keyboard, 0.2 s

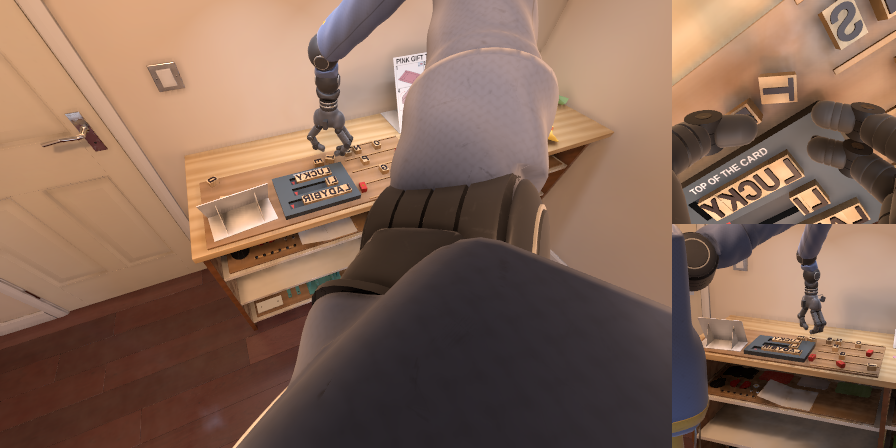R -22 639 868, 1 100 0, 96 -1 -27, 39, tips 0 -32 158, 15 30 161, -15 30 160. Base. Head -59 51. Camera 710, 0 78 62, 100 0 0

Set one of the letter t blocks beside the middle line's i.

> d3 f11 w14 q6
